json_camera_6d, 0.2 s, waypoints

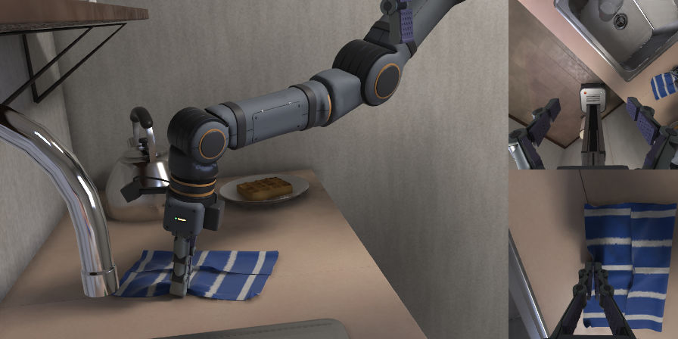R -109 166 849, -15 93 34, 20 -31 93, 2. L 172 -102 455, 9 96 26, -76 -11 64, 106. Camera 394, -8 -96 -26
{"right": {"position": [-0.109, 0.166, 0.849], "rotation": [-0.969, -0.206, 0.139, 0.199, -0.310, 0.930], "gripper": 0.002}, "left": {"position": [0.172, -0.102, 0.455], "rotation": [-0.646, 0.256, -0.720, -0.759, -0.108, 0.642], "gripper": 0.106}}

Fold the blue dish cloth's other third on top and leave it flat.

{"right": {"position": [-0.109, 0.166, 0.850], "rotation": [-0.968, -0.207, 0.139, 0.200, -0.311, 0.929], "gripper": 0.000}, "left": {"position": [0.172, -0.101, 0.455], "rotation": [-0.646, 0.254, -0.720, -0.759, -0.109, 0.642], "gripper": 0.106}}
